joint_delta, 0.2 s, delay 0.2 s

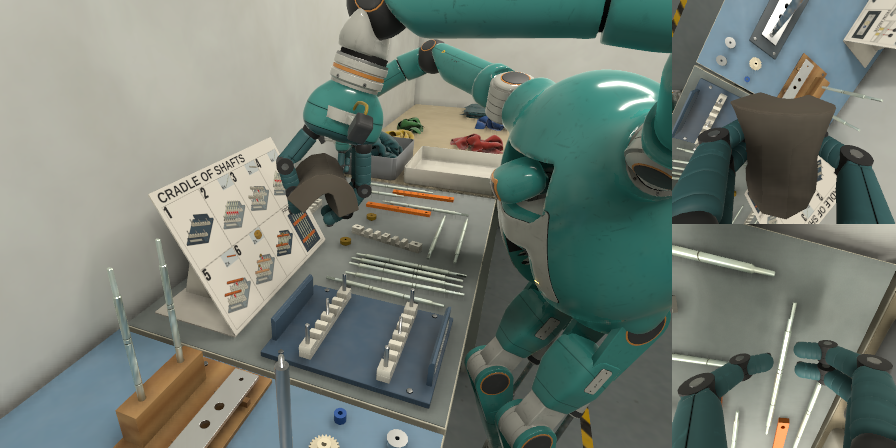R joints 100 100 -118 77 116 -57 93, 402 -630 54, 1 -2 -100, -27 -96 2, 20, tips 0 -19 129, 12 17 130, -12 18 131. L joints 144 73 -115 87 -68 74 36, 585 278 339, 31 1 -95, 95 0 31, 25, tips 0 23 146, 12 -20 147, -12 -19 147. Torso joints 439. Base. Camera 633 771 554, -13 -89 -43, -99 14 1

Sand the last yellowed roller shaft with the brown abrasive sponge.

R500498502497501497491499t500500500i500499500m500500500 L539526515414475555414496t500498500i500502500m500502499 B500500500
